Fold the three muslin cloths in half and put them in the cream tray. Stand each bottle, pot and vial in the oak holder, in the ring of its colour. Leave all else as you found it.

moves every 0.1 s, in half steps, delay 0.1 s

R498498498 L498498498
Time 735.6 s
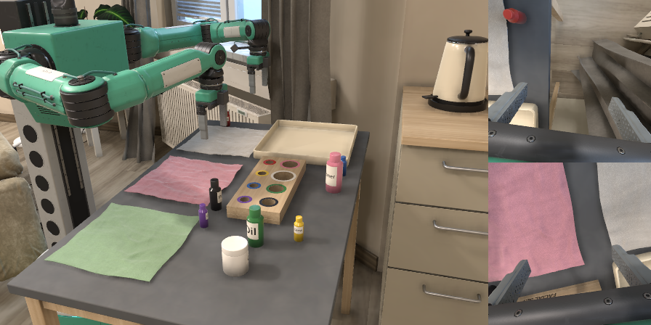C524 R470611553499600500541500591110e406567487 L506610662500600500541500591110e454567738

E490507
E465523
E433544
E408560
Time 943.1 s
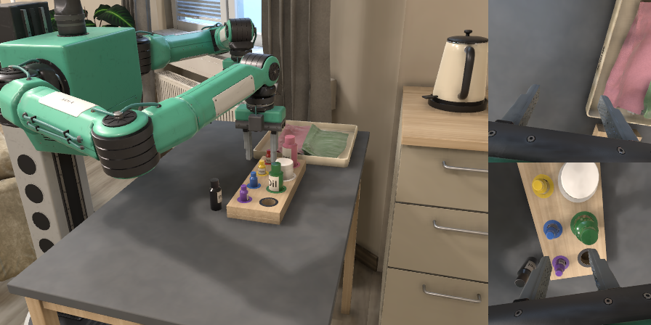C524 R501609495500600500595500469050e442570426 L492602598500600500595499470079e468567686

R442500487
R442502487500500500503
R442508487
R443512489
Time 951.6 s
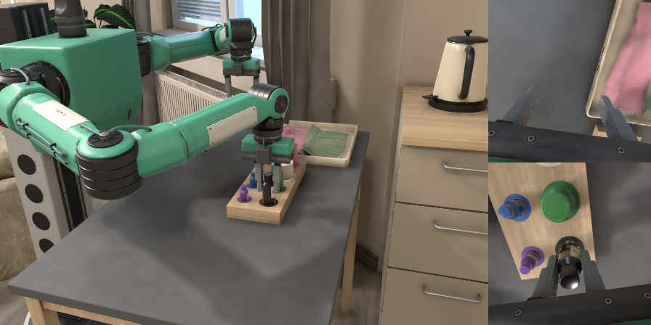C524 R506623481500600501595500470028e436577420 L492602598500600500595499470079e468567686

R497506499
R497506499
R497506499
R499506498
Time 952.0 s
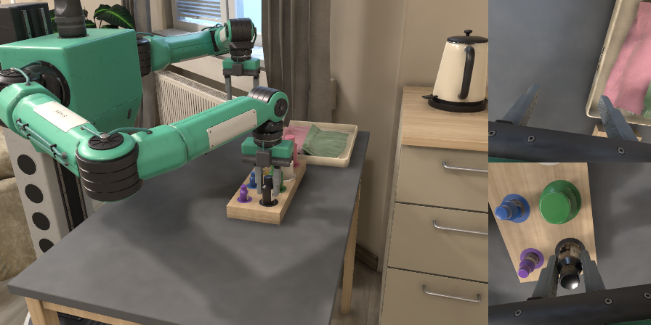C524 R506625481500600500595500470028e436577420 L492602598500600500595499470079e468567686

R499506498
R497506499
R497506499
R497506499
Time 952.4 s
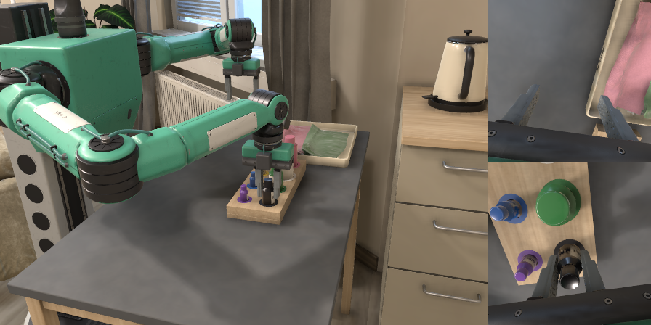C524 R506627481500600500595500470028e436578420 L492602598500600500595499470079e468567686

R497498499
hold
hold
hold
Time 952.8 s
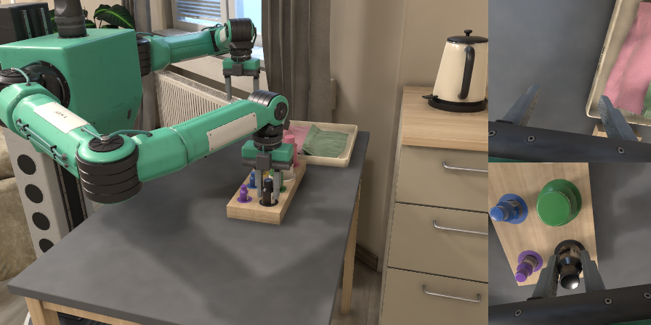C524 R506627481500600500595500470028e436578420 L492602598500600500595499470079e468567686

hold
hold
R497498499500500500512
hold
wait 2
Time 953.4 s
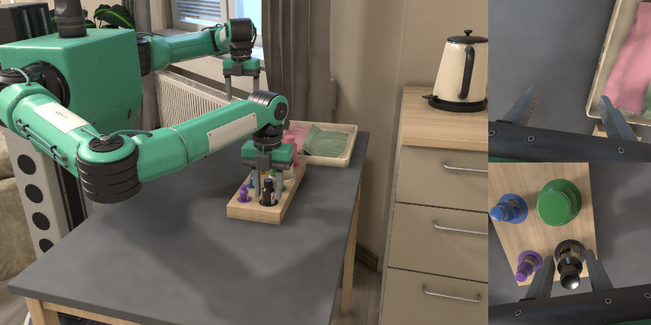C524 R506627481500600500595500470040e436578420 L492602598500600500595499470079e468567686

hold
R499494498
R499490498
R497478499
R497468499
R497460499
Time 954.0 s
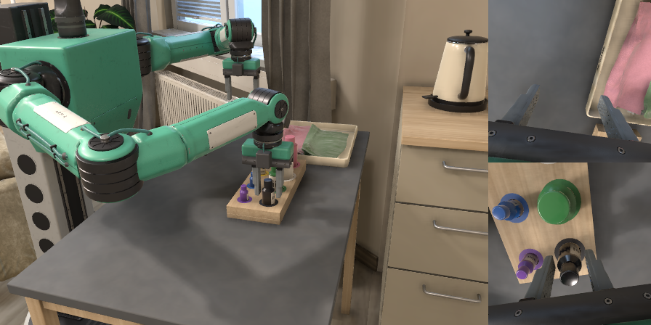C524 R506625481500600500595501470040e436577420 L492602598500600500595499470079e468567686

R497460499
R498460501
R500460500
R499466498
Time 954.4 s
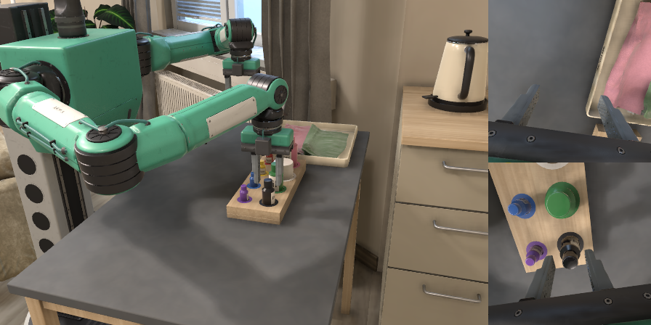C524 R506617481500600500595500470040e437574420 L492602598500600500595499470079e468567686

R496478498
R496490498
R499496498
hold
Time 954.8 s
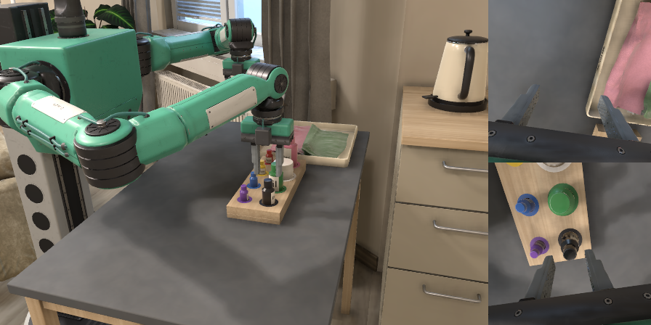C524 R506612481500600500595500470040e437571420 L492602598500600500595499470079e468567686

R497498499
hold
R493496497
R490492495500500500506
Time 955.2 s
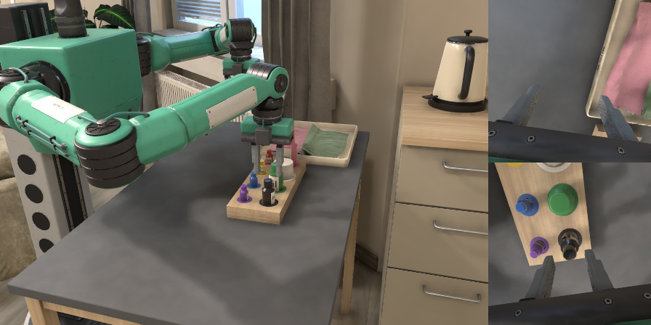C524 R506612481500600500595500470040e437571420 L492602598500600500595499470079e468567686

R480488491
R469482489499500498513
R456474483
R444470479500500500507
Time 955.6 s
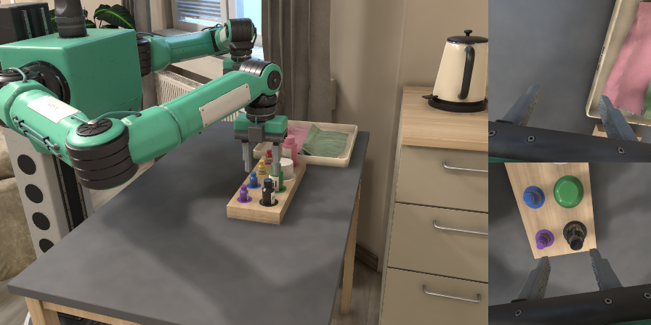C524 R501609479500600500595500470053e434570417 L492602598500600500595500470079e468567686

R432472475
R426478474500500500504
R422482471
R422486474500500500505
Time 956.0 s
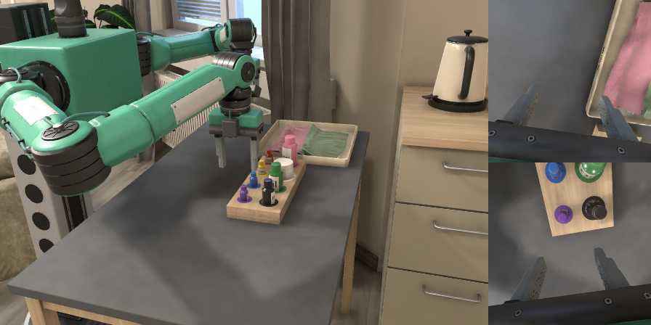C524 R487604473501600500595499470064e425569409 L492602598500600500595499470079e468567686

R419490473
R417492475501500502504
R417494475
R417494477501500502503
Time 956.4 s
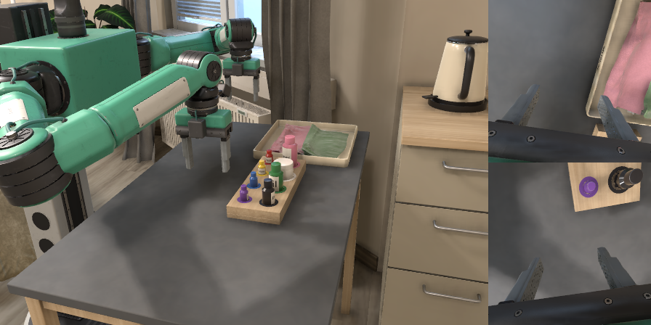C524 R470602468501600500595499470073e412568401 L492602598500600500595499470079e468567686

R419496478
R425496479500500500503
R437496483
R449496487e453492485
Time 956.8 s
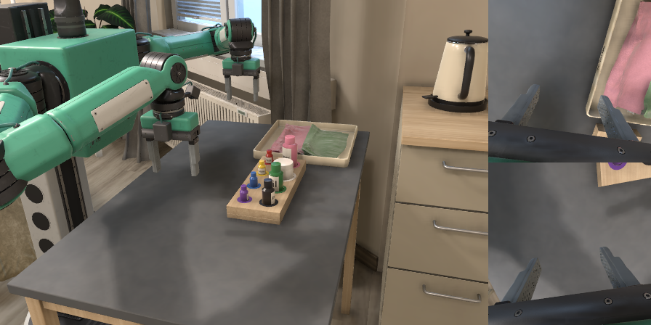C524 R454601463501600500595499470079e397568395 L492601598500600500595499470079e468567686

R461498491
R475498495
R487500499
hold
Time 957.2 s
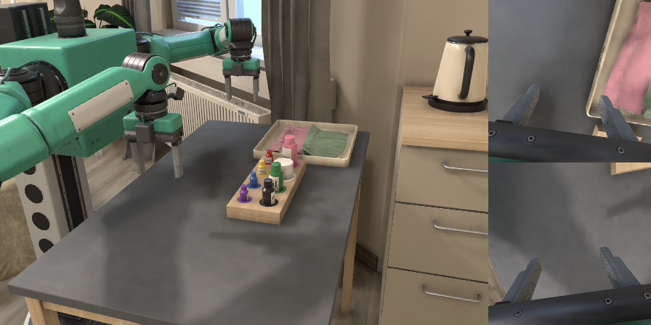C524 R447601462501600500595499470079e389567393 L492602598500600500595499470079e468567686

hold
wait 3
R500498500
hold
R498498501
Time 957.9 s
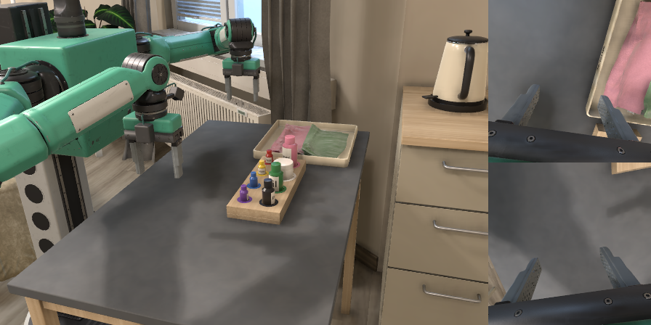C524 R447601462501600500595499470079e388567393 L492602598500600500595499470079e468567686

hold
hold
hold
hold
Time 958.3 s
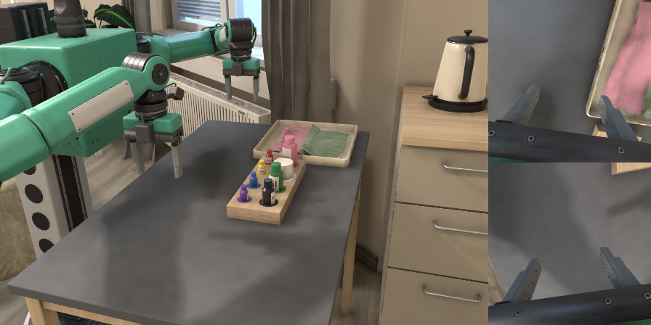C524 R447601462501600500595499470079e388567393 L492602598500600500595499470079e468567686

hold
hold
hold
hold
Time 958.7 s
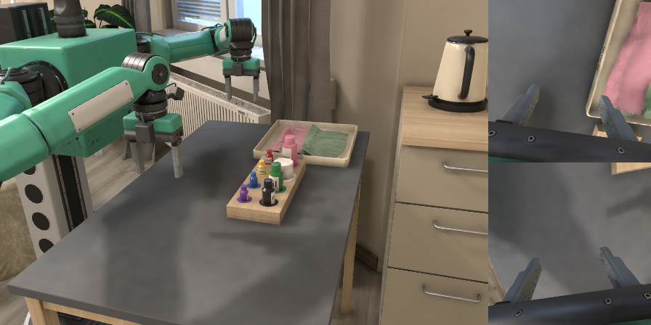C524 R447601462501600500595499470079e388567393 L492602598500600500595499470079e468567686

done
